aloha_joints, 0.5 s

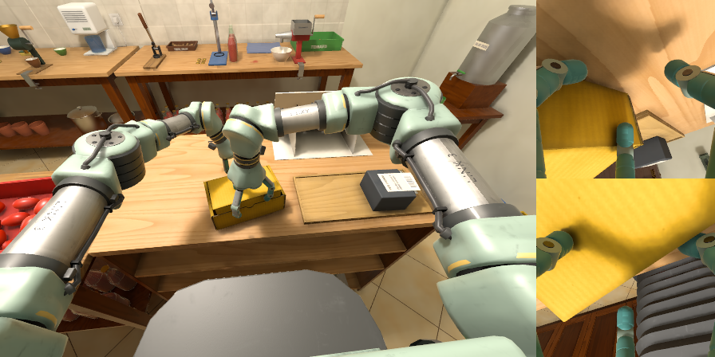R joints 96 13 -101 100 -113 90 27, 461 19 951, 2 7 -100, -84 -54 -5, 96, tips 0 -57 147, 48 28 147, -47 27 146. L joints 85 10 -103 42 -77 76 -1, 650 18 898, -2 -47 -88, 100 -5 0, 75, tips 0 45 147, 39 -22 147, -40 -24 147. Torso joints 379. Base. Camera 107 -7 1414, 68 -7 -73, -9 -100 0
[1.491, 0.170, -1.799, 0.742, -1.352, 1.332, -0.011, 0.53, 0.000, 0.045, 0.147, 0.039, -0.022, 0.147, -0.040, -0.024, 0.147, 1.682, 0.222, -1.763, 1.744, -1.980, 1.573, 0.467, 0.67, 0.000, -0.057, 0.147, 0.048, 0.028, 0.147, -0.047, 0.027, 0.146, 0.379, 0.000, 0.000, 0.000]

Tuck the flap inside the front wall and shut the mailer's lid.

[1.491, 0.169, -1.800, 0.740, -1.352, 1.331, -0.012, 0.53, 0.000, 0.045, 0.146, 0.039, -0.023, 0.146, -0.039, -0.023, 0.146, 1.713, 0.076, -1.854, 1.594, -1.932, 1.705, 0.404, 0.73, 0.000, -0.060, 0.147, 0.052, 0.030, 0.147, -0.052, 0.030, 0.146, 0.379, 0.000, 0.000, 0.000]
